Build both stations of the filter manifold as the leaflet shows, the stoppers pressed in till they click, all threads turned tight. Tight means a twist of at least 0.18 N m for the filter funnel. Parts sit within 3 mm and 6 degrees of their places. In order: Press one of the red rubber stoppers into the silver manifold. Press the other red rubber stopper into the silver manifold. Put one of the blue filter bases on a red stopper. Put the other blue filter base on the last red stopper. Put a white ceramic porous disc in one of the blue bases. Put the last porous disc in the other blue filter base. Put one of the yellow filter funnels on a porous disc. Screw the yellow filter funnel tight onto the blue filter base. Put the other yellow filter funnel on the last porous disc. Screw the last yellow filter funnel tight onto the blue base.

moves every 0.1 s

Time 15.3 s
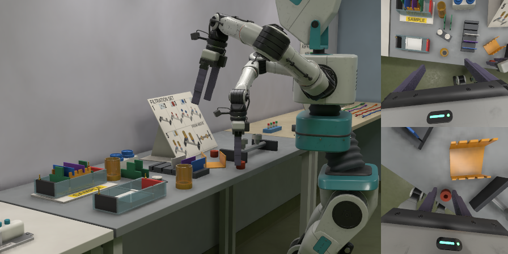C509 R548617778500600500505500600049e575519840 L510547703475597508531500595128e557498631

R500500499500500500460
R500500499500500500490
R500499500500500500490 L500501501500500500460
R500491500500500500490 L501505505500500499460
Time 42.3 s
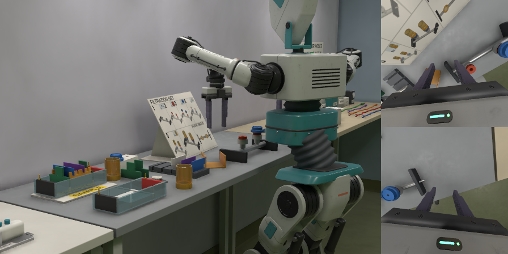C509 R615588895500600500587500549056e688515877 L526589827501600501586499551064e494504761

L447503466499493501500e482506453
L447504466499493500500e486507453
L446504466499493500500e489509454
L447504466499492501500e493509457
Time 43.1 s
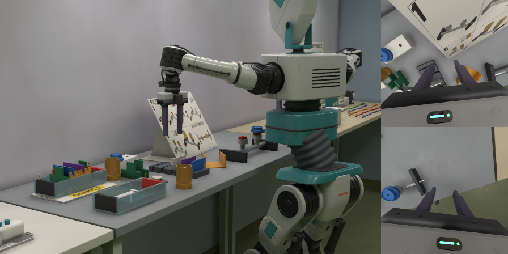C509 R615588895500600500587500549056e688515877 L479592796500600501573499569064e486512722

L446504467500493500500e502510476
L447504467500493500500e502508482
L446504468499493501500e501507489
L445504469499493501500e500506496
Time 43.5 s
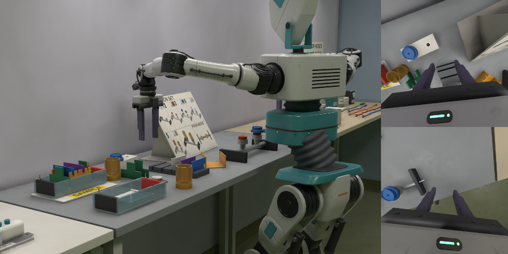C509 R615588895500600500587500549056e688515877 L455593782501600501565499576064e486516714

L446504470500493501500e499503501
L449504472500493501500
L454504476499494501500
L467503484499495501500
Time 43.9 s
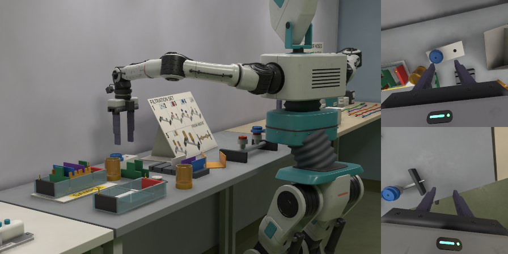C509 R615588895500600500587500549056e688515877 L433595769501600500557499582064e486518716

L479501492500497501500
L490500497
hold
hold
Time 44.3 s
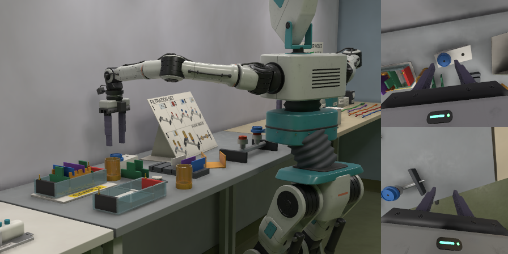C509 R615588895500600500587500549056e688515877 L428596766500600501555499584064e485519719

hold
L500506500
L500514499499500501500
L501522499
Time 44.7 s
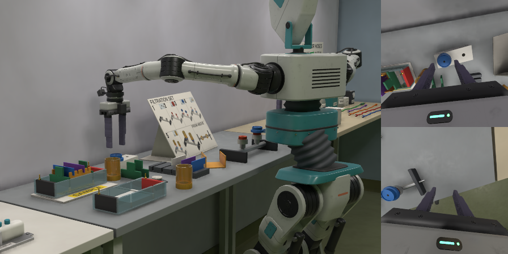C509 R615588895500600500587500549056e688515877 L428598766500600500555500584064e485520719

L501525499500500500500
L500521500
L500513500500500500460
L500506500500500500460
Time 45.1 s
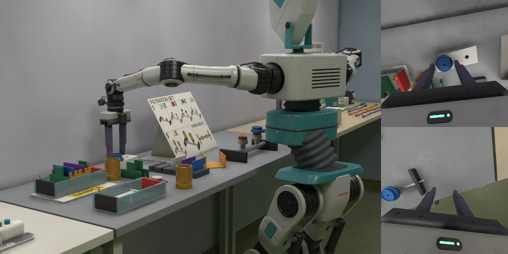C509 R615588895500600500587500549056e688515877 L428607766500600499555501584064e485523720

L500502500500500500460
L500500500500500500460
L500500500500500500490
L500500500500500500490
L500499500500500500490
L500492500
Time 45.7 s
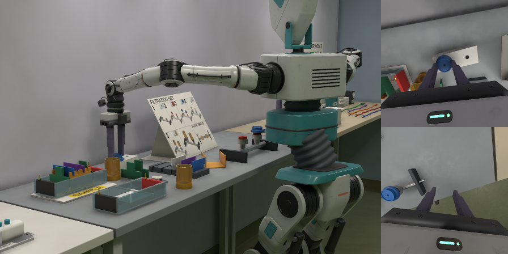C509 R615588895500600500587500549056e688515877 L428608766500600499555501584046e484524720

L500481500e501489499
L500466501
L503455502
L513453506500502500500
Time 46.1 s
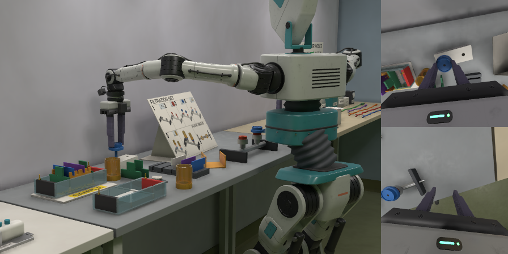C509 R615588895500600500587500549056e688515877 L428594766499600500555501584046e485518718

L526458512500504500500
L541473521500506500500
L553488527499508499500e504494490
L559497530499510499500e502494497
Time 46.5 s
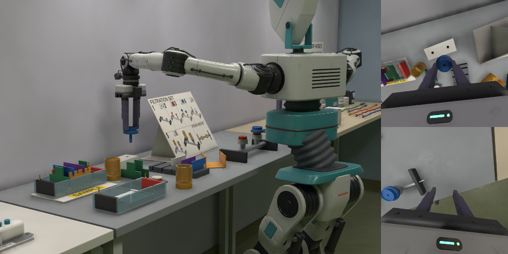C509 R615588895500600500587500549056e688515877 L445582775498600500562501578046e487514713

L561500530500510499500e501495500
L561500530501509498500e500494505
L560500530501509498500e499492512
L560501531500510499500
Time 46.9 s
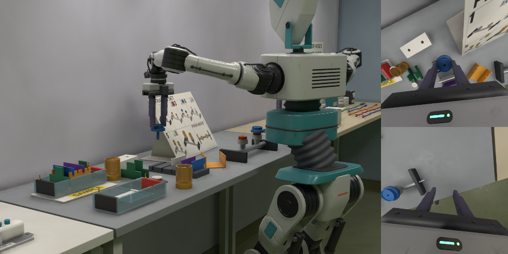C509 R615588895500600500587500549056e688515877 L471581788499600500573501569046e487511715

L561500531500510499500
L561500531500509499500
L561500531500509499500e501485536
L561501531500510498500e503484539
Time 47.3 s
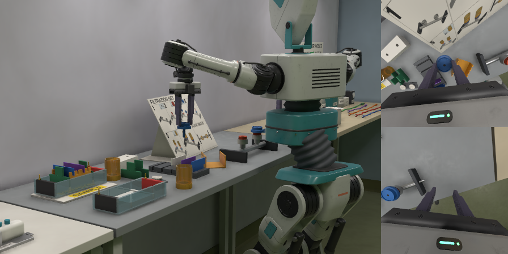C509 R615588895500600500587500549056e688515877 L498581801498600499582502557046e487506728

L561500531501510498500e506486544
L560500531501509499500e509488547
L560500531500509499500e514489552
L561500531500510499500e518490553
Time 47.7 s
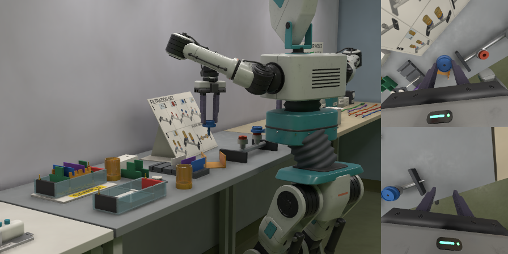C509 R615589895500600500587500549056e688515877 L524581814499600499589502545046e491500749

L560500531501509499500e522492552
L557500528501509499500e525495548
L551500526500508499500e526496542
L537500519500506499500
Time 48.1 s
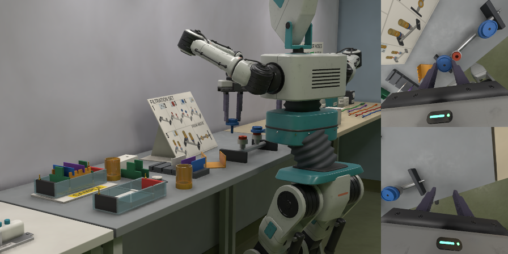C509 R615589895500600500587500549056e688515877 L548581827499600499595502532046e503497771

L523500512501504499500
L510500505
hold
hold
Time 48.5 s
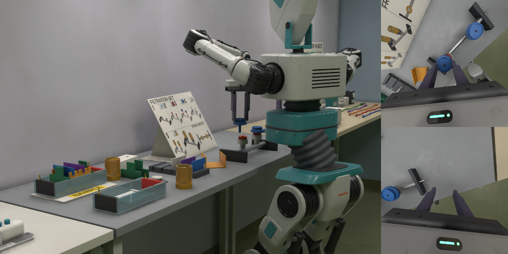C509 R615588895500600500587500549056e688515877 L555581830499600500596501529046e506497776

L500500500
L501500501
L506503501
L510507501
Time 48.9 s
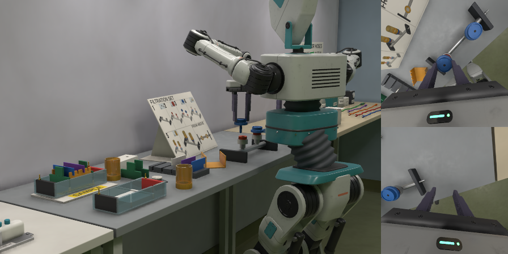C509 R615588895500600500587500549056e688515877 L556582830499600500596501529046e506497776

L508513501
L504519501500500499500
L501522500
L501522500
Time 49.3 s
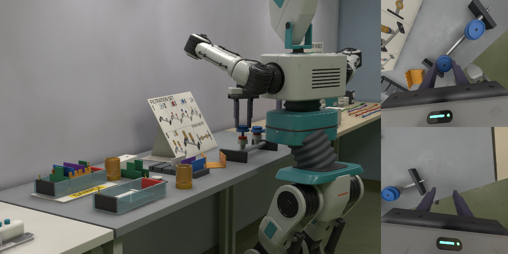C509 R615588895500600500587500549056e688515877 L558590830500600500596500529046e507501779

L501518500
L500513500500500500518
hold
hold
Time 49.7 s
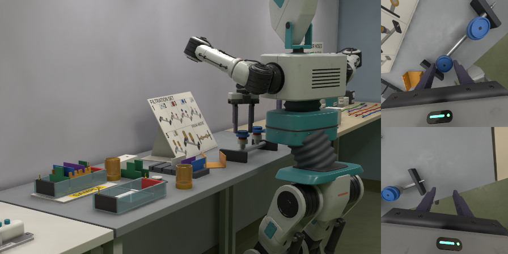C509 R615588895500600500587500549056e688515877 L558595830500600500596500529058e507504781

L500501500
L500499500
L500493500e502493499
L498485499500499500489
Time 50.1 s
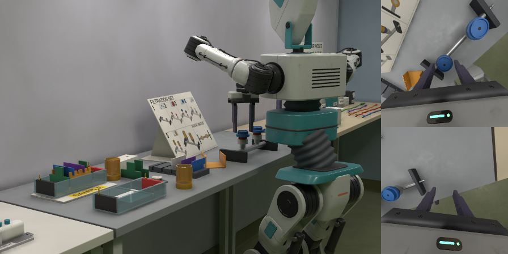C509 R615588895500600500587500549056e688515877 L558593830500600500596500529064e507503781

L489479494500498500500
L477478488500496500500
L461487480500493500500
L450499473500491500500e473500455
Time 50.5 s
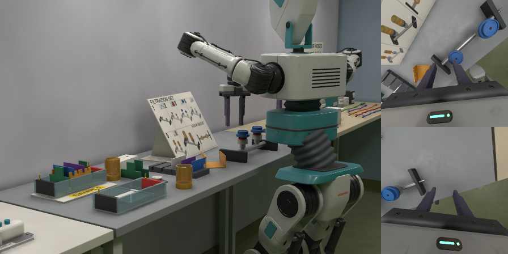C509 R615589895500600500587500549056e688515877 L545586823500600500593500537053e500499770

L445505471500490500500e474504451
L445505471499490500500e477507450
L445505471499490501500e481509451
L445505471499490501500e485511451
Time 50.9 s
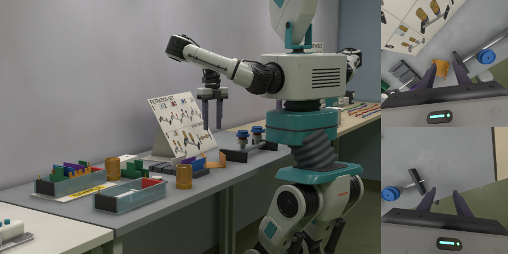C509 R615588895500600500587500549056e688515877 L521588811501600500586499551053e490502747

L446505470499490501500e489513453
L445505471500490501500e493514455
L445505471500490501500e497512458
L445504471499490501500e499512462
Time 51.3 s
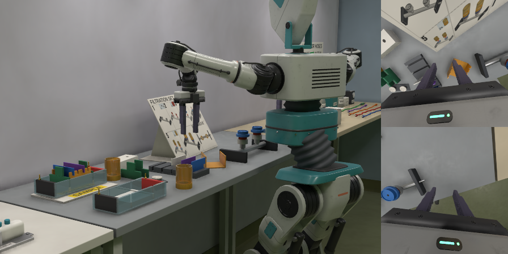C509 R615589895500600500587500549056e688515877 L497590798500600500577499563053e486508726

L446504471499490500500e501512467
L445505471499489500500
L445505471500490501500
L446505472500490501500
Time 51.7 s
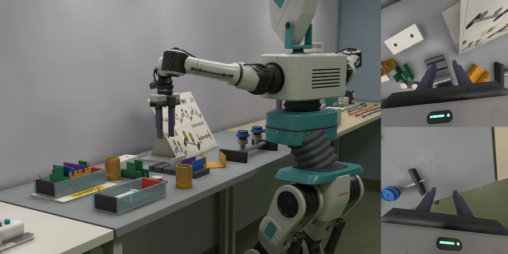C509 R615588895500600500587500549056e688515877 L473592785501600500567499575053e487514713

L450504474499491501500
L455504477499492501500
L468503483500494501500
L481502490500496501500
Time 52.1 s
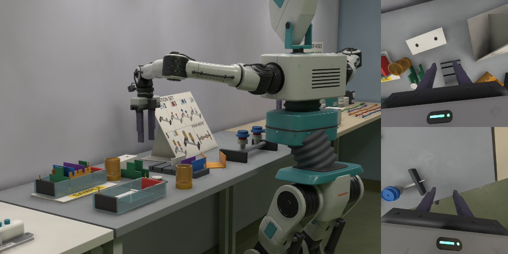C509 R615588895500600500587500549056e688515877 L456594775501600500558499582053e488518708

L491500496
hold
hold
hold
B496500505
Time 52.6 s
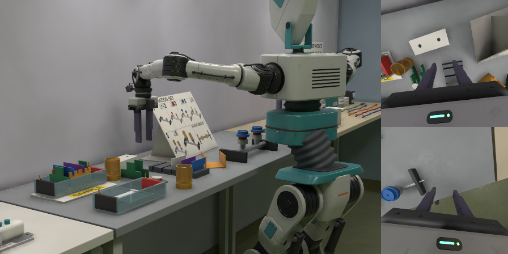C509 R615588895500600500587500549056e688515877 L454594775500600500557500582053e488518708

B485500519
R500499499 L500499498 B471499536
R500498498 B461498550
B458498554
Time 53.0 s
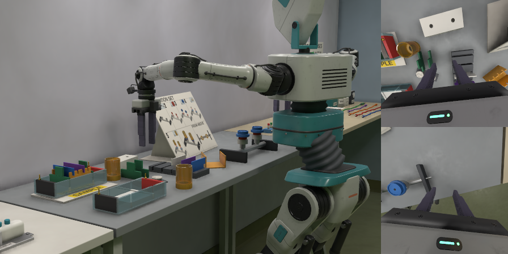C509 R609588886500600500582500557056e683515875 L461594751500600500549500587053e501518688

R499500500 L500500500 B463499548
B473499534
R500501501 B488499516
R501502502 L499500503
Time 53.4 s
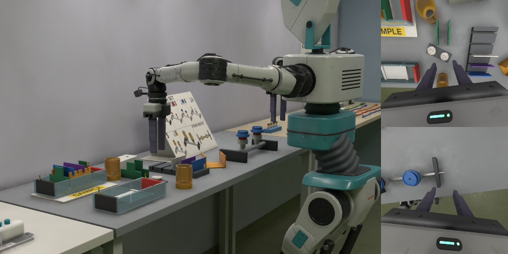C509 R604588875500600501575500566056e678515873 L472594724500600500539500592053e518518666

hold
L500501501
L501500499
hold
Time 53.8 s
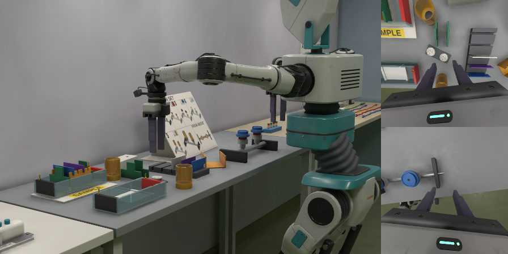C509 R604588876500600500576500565056e678515873 L471594726500600500540500592053e517518668

R500500500
hold
hold
hold
L500508500
